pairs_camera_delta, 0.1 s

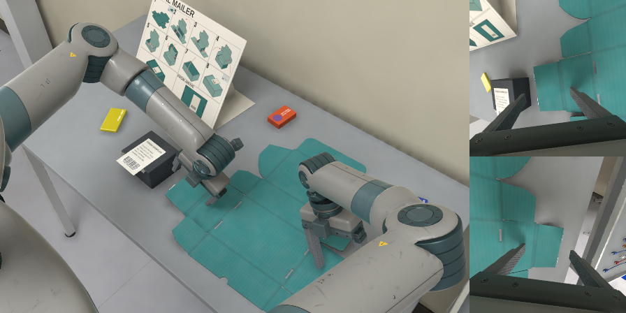R 246 259 1070, 27 87 40, 69 11 -72, 115. L -110 73 1240, -26 30 92, 70 72 -3, 115. Base. Camera 1038, -1 -66 -75

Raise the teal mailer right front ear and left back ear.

R: position x=-41 y=+7 z=-17 rotation rx=+11.4 ry=-6.0 rz=+3.1 | L: position x=+36 y=-14 z=+2 rotation rx=-9.5 ry=+6.1 rz=-5.9 | base forward=+0 left=+0 turn_left=+0.0
